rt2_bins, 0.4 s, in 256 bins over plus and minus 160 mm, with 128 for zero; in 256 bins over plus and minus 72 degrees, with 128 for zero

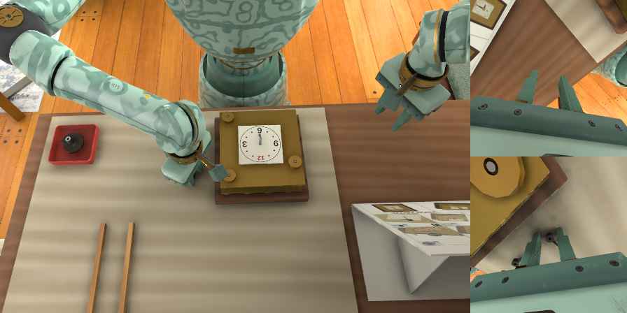R 526 -121 23, 0 0 -100, 89 -46 0, 27. L 458 282 132, 1 -1 -100, -86 -51 0, 36. Base. Camera 818 -17 706, -44 -2 -90, 2 100 -3

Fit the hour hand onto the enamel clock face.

0 128 128 135 128 128 128 254 128 128 128 128 128 128 171 128 128 128
